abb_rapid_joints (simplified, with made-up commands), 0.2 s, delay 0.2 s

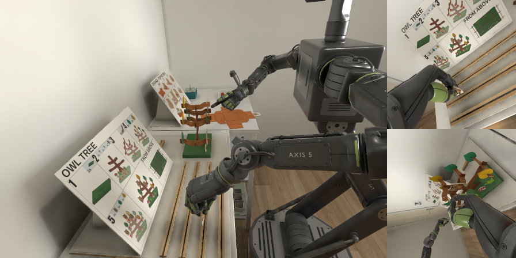R joints 53 65 -83 130 -40 -7 -128, 389 -42 232, 3 96 26, 79 14 -60, 0, tips 33 78 95, 29 110 121, 5 40 64, -10 37 59, -22 37 55. L joints 95 95 -114 114 56 -38 40, 416 452 93, 6 0 -100, -100 -7 -6, 0, tips 15 -41 125, 25 -53 126, 6 -55 125, -10 -41 57, -21 -40 52. Torso joints 442. Base. Camera 320 880 554, 21 -87 -44, -98 -20 -7
T_ROB_R: MoveAbsJ [53.1,65.3,-82.8,130.4,-40.1,-6.7,-127.6], v10, fine, tool0;
T_ROB_R: g_MoveTo 0.0;
T_ROB_R: Set_thumb [33.2,77.6,94.6];
T_ROB_R: Set_index [28.9,109.8,121.5];
T_ROB_R: Set_middle [5.4,39.9,64.1];
T_ROB_R: Set_ring [-9.7,37.5,58.8];
T_ROB_R: Set_little [-21.9,37.3,54.7];
T_ROB_L: MoveAbsJ [95.3,95.1,-114.2,114.2,55.7,-38.2,40.1], v10, fine, tool0;
T_ROB_L: g_MoveTo 0.0;
T_ROB_L: Set_thumb [14.8,-40.7,124.8];
T_ROB_L: Set_index [24.9,-52.8,125.7];
T_ROB_L: Set_middle [6.1,-54.6,125.2];
T_ROB_L: Set_ring [-9.5,-41.1,57.0];
T_ROB_L: Set_little [-21.4,-40.5,51.5];
Set_torso [442.0];
Set_base [0.0,0.0,0.0];

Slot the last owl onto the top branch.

T_ROB_R: MoveAbsJ [53.7,64.9,-83.3,130.2,-39.9,-7.0,-127.7], v20, fine, tool0;
T_ROB_R: Set_thumb [33.3,78.5,93.9];
T_ROB_R: Set_index [28.6,109.3,121.3];
T_ROB_R: Set_middle [5.4,39.9,64.0];
T_ROB_R: Set_ring [-9.6,37.1,59.3];
T_ROB_R: Set_little [-21.6,37.3,55.0];
T_ROB_L: MoveAbsJ [96.0,95.5,-112.6,115.2,57.2,-40.6,39.2], v40, fine, tool0;
T_ROB_L: Set_thumb [16.7,-56.2,119.2];
T_ROB_L: Set_index [22.2,-43.9,122.2];
T_ROB_L: Set_middle [5.3,-48.1,122.0];
T_ROB_L: Set_ring [-10.2,-43.6,55.5];
T_ROB_L: Set_little [-21.5,-41.7,51.0];
Set_base [0.0,0.1,0.0];
